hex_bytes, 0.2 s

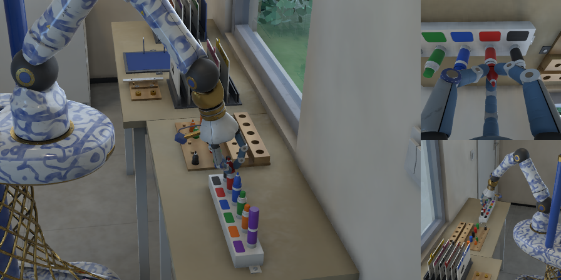R 65 765 1227, 27 96 7, 32 -16 93, 10, tips 0 -11 145, 12 8 146, -12 8 146. Base. Camera 867, 1 49 87, 100 -3 0

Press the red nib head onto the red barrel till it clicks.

8027F7807800800800FFF800800800800800800800800800800800800
